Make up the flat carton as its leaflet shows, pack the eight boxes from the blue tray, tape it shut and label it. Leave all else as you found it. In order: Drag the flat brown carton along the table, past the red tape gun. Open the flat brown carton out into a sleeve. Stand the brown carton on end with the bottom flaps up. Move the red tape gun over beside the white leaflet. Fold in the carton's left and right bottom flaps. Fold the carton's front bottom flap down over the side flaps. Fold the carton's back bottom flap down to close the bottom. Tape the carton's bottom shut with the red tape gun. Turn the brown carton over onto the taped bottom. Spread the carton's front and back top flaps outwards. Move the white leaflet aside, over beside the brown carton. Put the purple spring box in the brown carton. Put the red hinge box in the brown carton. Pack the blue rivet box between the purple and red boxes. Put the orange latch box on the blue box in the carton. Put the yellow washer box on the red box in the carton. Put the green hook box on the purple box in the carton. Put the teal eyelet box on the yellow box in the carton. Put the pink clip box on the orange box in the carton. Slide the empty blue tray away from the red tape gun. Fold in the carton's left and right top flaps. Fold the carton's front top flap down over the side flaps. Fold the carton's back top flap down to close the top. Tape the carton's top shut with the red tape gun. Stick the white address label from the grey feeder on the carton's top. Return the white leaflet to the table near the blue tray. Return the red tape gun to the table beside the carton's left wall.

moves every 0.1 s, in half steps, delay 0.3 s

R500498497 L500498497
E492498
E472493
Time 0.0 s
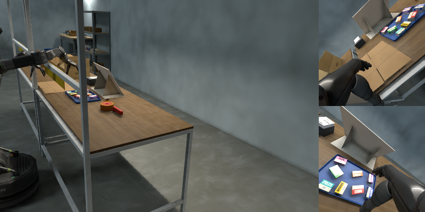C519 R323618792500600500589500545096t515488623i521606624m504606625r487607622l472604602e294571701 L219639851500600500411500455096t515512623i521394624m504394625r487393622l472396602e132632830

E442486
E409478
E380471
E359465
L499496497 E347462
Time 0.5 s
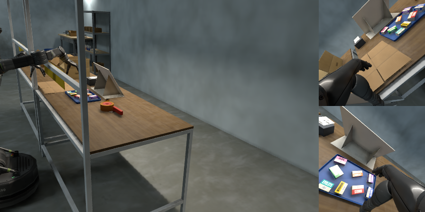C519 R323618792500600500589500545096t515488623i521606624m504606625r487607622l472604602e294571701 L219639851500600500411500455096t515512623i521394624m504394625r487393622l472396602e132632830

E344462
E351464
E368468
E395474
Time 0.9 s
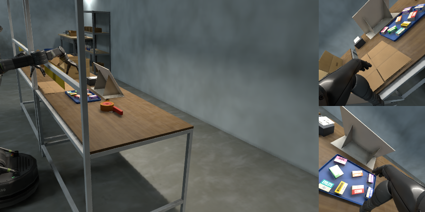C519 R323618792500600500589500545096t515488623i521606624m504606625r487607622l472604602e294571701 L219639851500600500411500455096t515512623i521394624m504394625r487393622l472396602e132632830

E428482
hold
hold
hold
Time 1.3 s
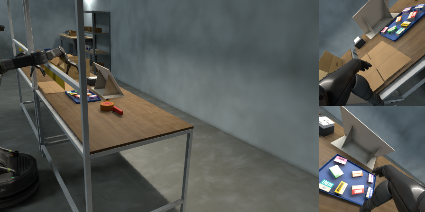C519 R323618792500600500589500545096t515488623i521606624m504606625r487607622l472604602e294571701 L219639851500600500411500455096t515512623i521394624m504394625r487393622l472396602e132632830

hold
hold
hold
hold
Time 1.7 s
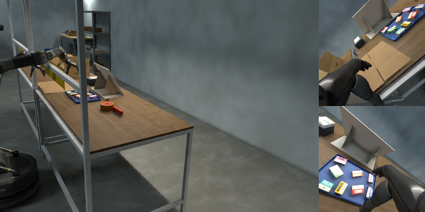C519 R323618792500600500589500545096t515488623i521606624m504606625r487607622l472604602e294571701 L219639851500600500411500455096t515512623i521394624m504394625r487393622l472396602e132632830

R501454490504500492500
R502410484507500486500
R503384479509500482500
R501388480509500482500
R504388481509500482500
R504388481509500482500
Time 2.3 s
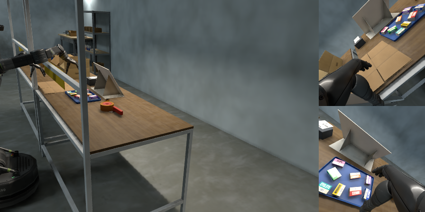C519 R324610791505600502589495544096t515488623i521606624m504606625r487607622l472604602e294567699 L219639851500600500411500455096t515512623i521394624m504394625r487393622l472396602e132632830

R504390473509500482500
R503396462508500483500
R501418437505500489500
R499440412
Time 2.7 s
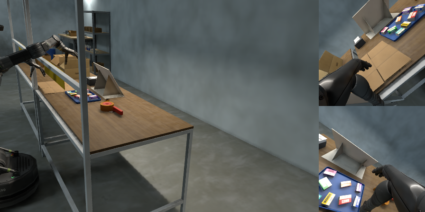C519 R325587788517598509588480544096t515488623i521606624m504606625r487607622l472604602e292557693 L219639851500600500411500455096t515512623i521394624m504394625r487393622l472396602e132632830

R497468394499500503500
R495486388497500507500
R495496388496500508500
R494496386496500508500
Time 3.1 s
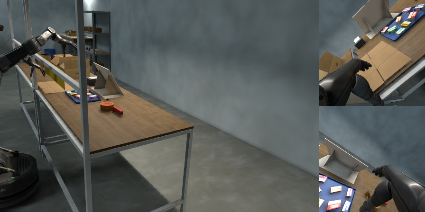C519 R325570777525596513586472543096t515488623i521606624m504606625r487607622l472604602e291550682 L219639851500600500411500455096t515512623i521394624m504394625r487393622l472396602e132632830

R494498386496500508500
R494498386496500508500
R495496388496500508500
R496496385496500508500
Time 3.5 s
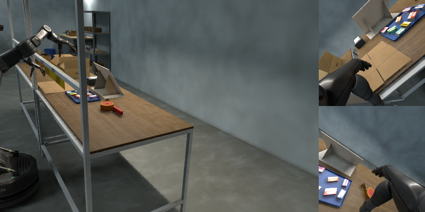C519 R324569754521597511587476543096t515488623i521606624m504606625r487607622l472604602e292551662 L219639851500600500411500455096t515512623i521394624m504394625r487393622l472396602e132632830

R496498385496500508500
R495498388496500508500
R496498390497500509500
R496498390497500509500e462524424
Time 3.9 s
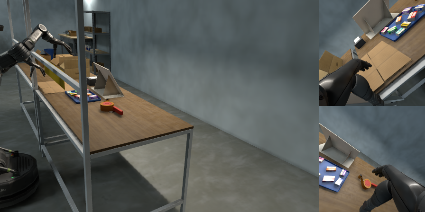C519 R323568732517598508588481544096t515488623i521606624m504606625r487607622l472604602e289555643 L219639851500600500411500455096t515512623i521394624m504394625r487393622l472396602e132632830

R495498388496500508500e460528428
R495498395496500508500
R498498432
hold
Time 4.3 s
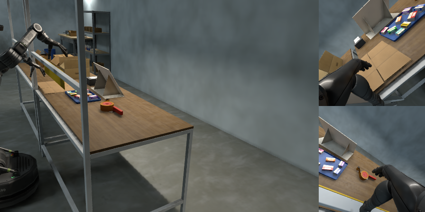C519 R322568709511599506589487544096t515488623i521606624m504606625r487607622l472604602e283561627 L219638851500600500411500455096t515512623i521394624m504394625r487393622l472396602e132632830

hold
R502500503
R501500502
hold
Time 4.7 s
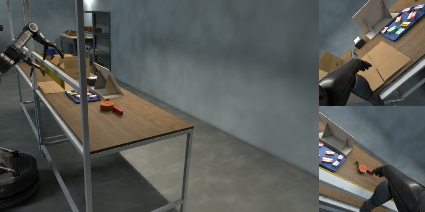C519 R321568694508600505589491545096t515488623i521606624m504606625r487607622l472604602e278566618 L219638851500600500411500455096t515512623i521394624m504394625r487393622l472396602e132632830

B499500499
B492498495
B478496486
B464493477
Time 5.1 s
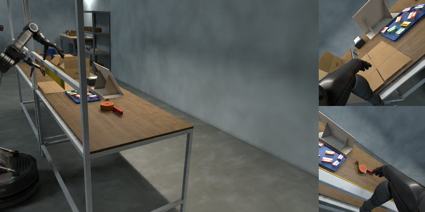C519 R321568695508600504589491545096t515488623i521606624m504606625r487607622l472604602e278566618 L219638851500600500411500455096t515512623i521394624m504394625r487393622l472396602e132632830

B454492471
B449491469
B452492470
B460493475
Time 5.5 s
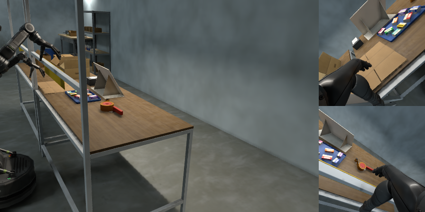C519 R315569686507600504591492541096t515488623i521606624m504606625r487607622l472604602e267566610 L218639846499600499409499459096t515512623i521394624m504394625r487393622l472396602e130632827

B473495483
B488498492
hold
hold
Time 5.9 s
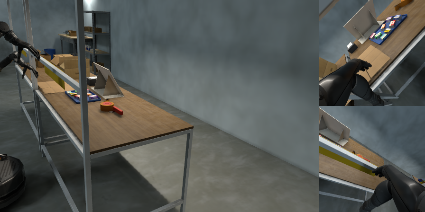C519 R292568660509600504594490533096t515488623i521606624m504606625r487607622l472604602e241566591 L210638829500600500406500467096t515512623i521394624m504394625r487393622l472396602e123632819

hold
hold
hold
hold
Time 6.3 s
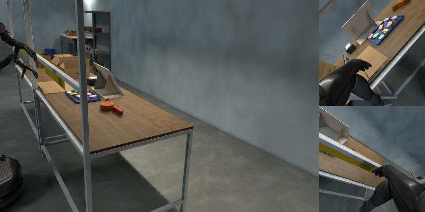C519 R291569659508600503594491532096t515488623i521606624m504606625r487607622l472604602e237566589 L211639828500600500405500468096t515512623i521394624m504394625r487393622l472396602e122632819

hold
hold
E501501
E513504
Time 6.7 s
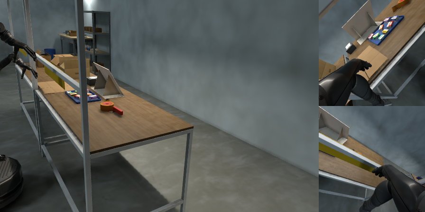C519 R289568658509600503594491532096t515488623i521606624m504606625r487607622l472604602e237566589 L210638827500600500405500468096t515512623i521394624m504394625r487393622l472396602e122632819

E537511
E568521
E600531
E628540
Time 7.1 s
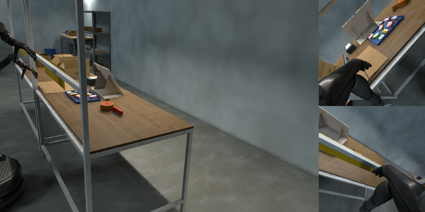C519 R290568658508600503594491532096t515488623i521606624m504606625r487607622l472604602e237566589 L210638827500600500405500468096t515512623i521394624m504394625r487393622l472396602e122632818

E647546
E656549
E653548
E640544
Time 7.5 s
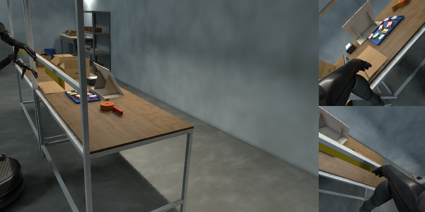C519 R290568658508600503594491532096t515488623i521606624m504606625r487607622l472604602e237566589 L210638827500600500405500468096t515512623i521394624m504394625r487393622l472396602e122632819

E619537
E590528
E555517
hold
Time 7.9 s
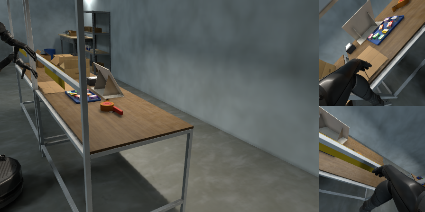C519 R290568658508600503594491532096t515488623i521606624m504606625r487607622l472604602e237566589 L210638827500600500405500468096t515512623i521394624m504394625r487393622l472396602e122632819

hold
hold
hold
hold
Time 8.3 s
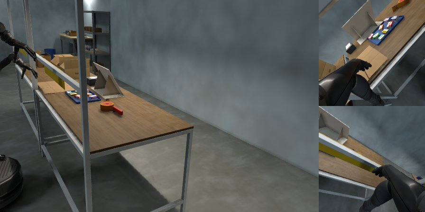C519 R290568658508600503594491532096t515488623i521606624m504606625r487607622l472604602e237566589 L210638827500600500405500468096t515512623i521394624m504394625r487393622l472396602e122632819

hold
L522516531507508500500
L547534561516516499500
L559546579520520500500
L561548576523520499500
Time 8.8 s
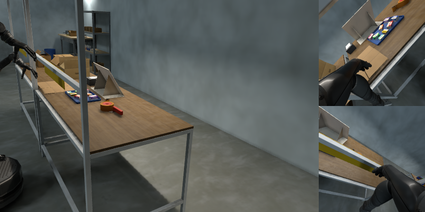C519 R290568658508600503594491532096t515488623i521606624m504606625r487607622l472604602e237566589 L211639828500600500405500469096t515512623i521394624m504394625r487393622l472396602e122632819

L554550561526522499500
L548552542527524497500
L540552516528526498500
L537548497528526498500
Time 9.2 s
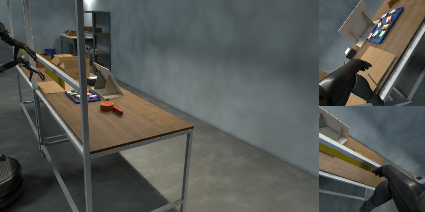C519 R290568658508600503594491532096t515488623i521606624m504606625r487607622l472604602e237566589 L222648843501599514402503482096t515512623i521394624m504394625r487393622l472396602e126629822

L540540482528526498500
L545528478527526497500
L550516482526524499500
L554506490523522499500
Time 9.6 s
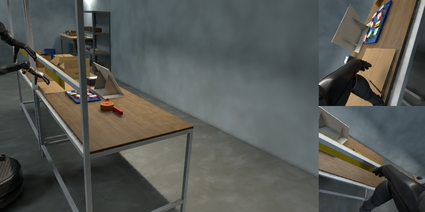C519 R290568658508600503594491532096t515488623i521606624m504606625r487607622l472604602e237566589 L230658846505595531400505500096t515512623i521394624m504394625r487393622l472396602e129629823

L569502513521520498500
L586500535521520498500
L595500549521520498500
L597500550521520498500
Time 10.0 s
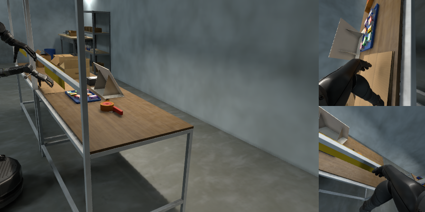C519 R290568658508600503594491532096t515488623i521606624m504606625r487607622l472604602e237566589 L241661844512588546402504517096t515512623i521394624m504394625r487393622l472396602e134631823

L597504550518518498500
R498498499 L595508549516516499500
L594518551511512498500
L585526546
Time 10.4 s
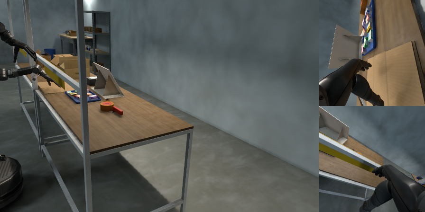C519 R290568658508600503594491532096t515488623i521606624m504606625r487607622l472604602e237566589 L260661854520581556405501531096t515512623i521394624m504394625r487393622l472396602e151633824

L555520530
hold
hold
hold
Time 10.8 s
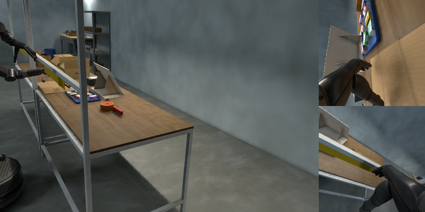C519 R290568658508600503594491532096t515488623i521606624m504606625r487607622l472604602e237566589 L278665864523577559407499537096t515512623i521394624m504394625r487393622l472396602e171633821

hold
hold
hold
L498502499
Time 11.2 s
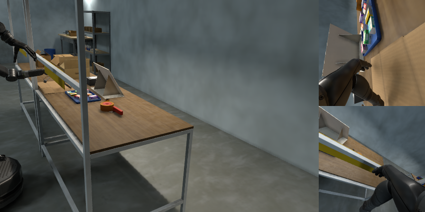C519 R290568658508600503594491532096t515488623i521606624m504606625r487607622l472604602e236566589 L279665864524577560407500537096t515512623i521394624m504394625r487393622l472396602e174632820

L498506499500500497500
L498510499
L498508499
L498508499500500497500
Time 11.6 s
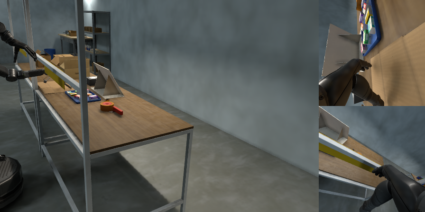C519 R290568658508600503594491532096t515488623i521606624m504606625r487607622l472604602e237566589 L280666864524577559407500537096t515512623i521394624m504394625r487393622l472396602e174633820

L498508499
L498510499
L498510499498500499500
L497514500
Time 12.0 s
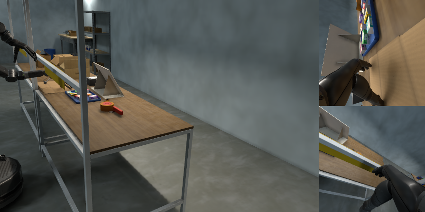C519 R290568658508600503594491532096t515488623i521606624m504606625r487607622l472604602e237566589 L280668864525577559407502537096t515512623i521394624m504394625r487393622l472396602e174634820

L499498502500500500500t503499501
Lt505498501
hold
Lt504498501
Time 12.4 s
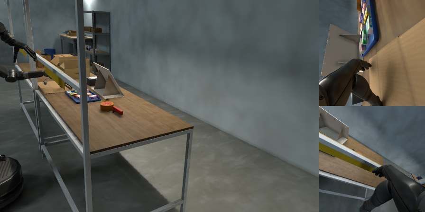C519 R290568658508600503594491532096t515488623i521606624m504606625r487607622l472604602e237566589 L280669864526576559407502537096t512514622i521394624m504394625r487393622l472396602e174634819

L497500500t504498501
hold
L497500500498500499500t504498501
L497504500
L497506500t504498501
Lt505498501
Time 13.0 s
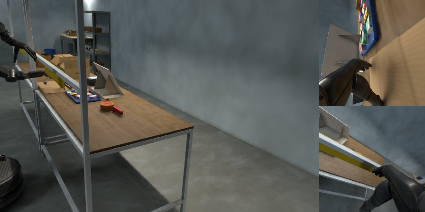C519 R290568658508600503594491532096t515488623i521606624m504606625r487607622l472604602e237566589 L280668864525576559407502537096t514513623i521394624m504394625r487393622l472396602e174634820

L497508500
hold
L494508501498502499500t506498501
L486510499498512499500
L477510498498520499500t507498501
L471510496498524499500
L469510495498526499500
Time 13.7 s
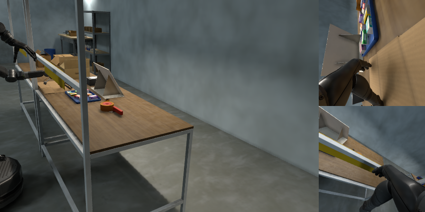C519 R290568658508600503594491532096t515488623i521606624m504606625r487607622l472604602e237566589 L280669864526576559407502538096t513512623i521394624m504394625r487393622l472396602e174634820

L470510491497526498500t509503500
L469510485497526498500t510504499
L468510479497524500500t512505499
L469508475497524500500t513504499
